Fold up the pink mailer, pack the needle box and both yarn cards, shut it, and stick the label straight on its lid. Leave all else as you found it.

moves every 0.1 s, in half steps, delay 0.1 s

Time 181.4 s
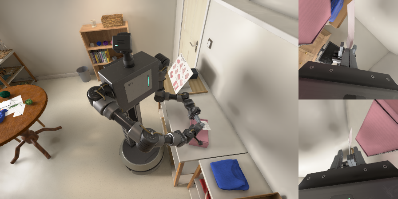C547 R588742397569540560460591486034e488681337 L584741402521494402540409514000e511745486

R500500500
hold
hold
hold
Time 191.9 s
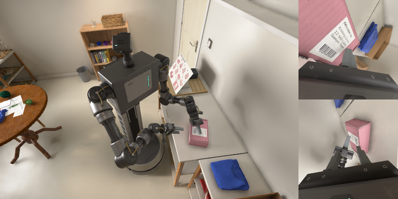C547 R547744389591540511459591511050e458700323 L590764392532574441536433435000e527745474

L531510493
L512516497
L502518498
L498514500
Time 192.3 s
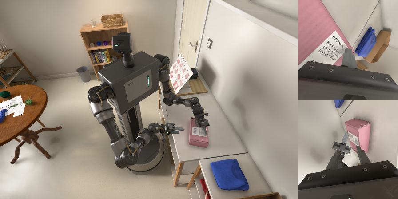C547 R547744389591539511459591511050e458700323 L598766390532574441536433435000e534743473

L500504502
L500492504
L501480510
L508480539
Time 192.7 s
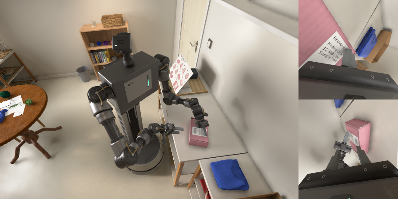C547 R547744389591539511459591511050e458700323 L598767390532574441535433435000e533743474

L516488566
L514500564e509498531
L508510539
L504518517
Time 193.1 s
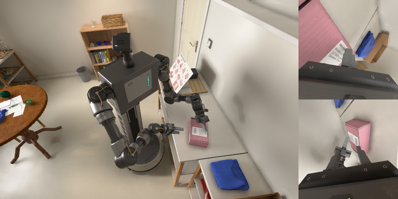C547 R547744389591539511459591511050e458700322 L600764400532574441535433435000e536743478

L502522504
L500516500
hold
hold
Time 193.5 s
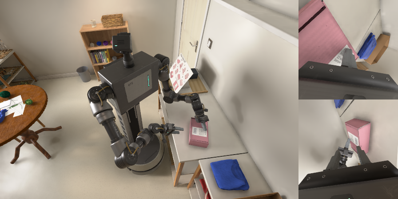C547 R547744389591539511459591511050e458700323 L601767402532574441535433435000e534743480

hold
L500486502496500500500
L501464506492500497500
L504442524485500490500
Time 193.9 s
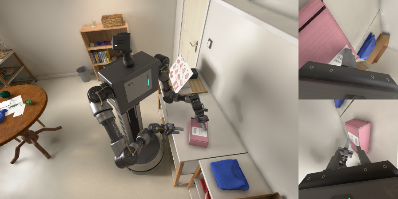C547 R547745389591539511459591511050e458700323 L601766403532573440535432436000e533743480

L503434549477500486500e486500561
L500438564471500485500e471498590
L497444572471500485540
L495450576471500485540
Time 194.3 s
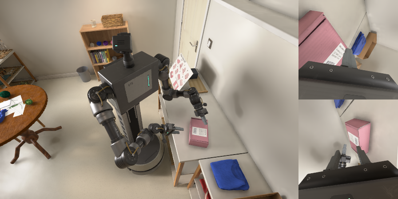C547 R547745389591539511459591511050e458700322 L601754411538561430529421446000e532743491

L495452574473500485540
L495458572481500490540
L496464566490500495534
L496476546
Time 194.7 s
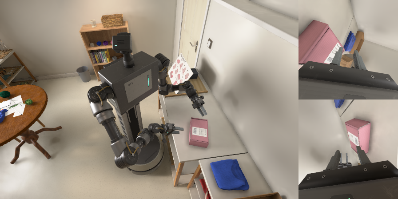C547 R547744389591539511459591511050e458700322 L600744426543545421522411461041e522741506

L498488524
L499496508
hold
hold
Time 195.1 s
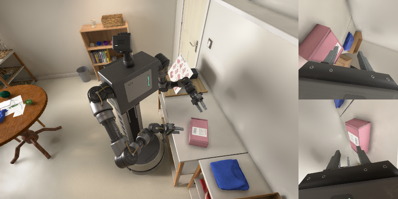C547 R547744389591540511459591511050e458700322 L600741433543543421521410462060e522739513

hold
hold
hold
hold
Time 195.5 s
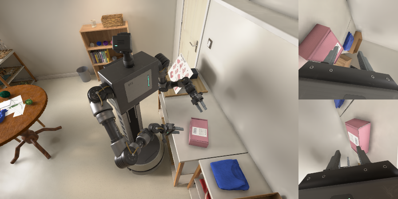C547 R547744389591539511459591511050e458700322 L600741433543543421521410462060e522739513

L500500500
hold
hold
hold
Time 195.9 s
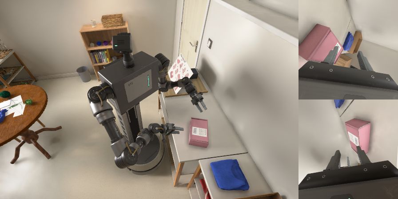C547 R547744389591539511459591511050e458700323 L600741433543543421521410462060e522739513

hold
hold
hold
hold
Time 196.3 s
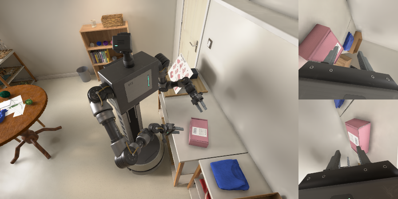C547 R547744389591539511459591511050e458700323 L600741433543543421521410462060e522739513

done
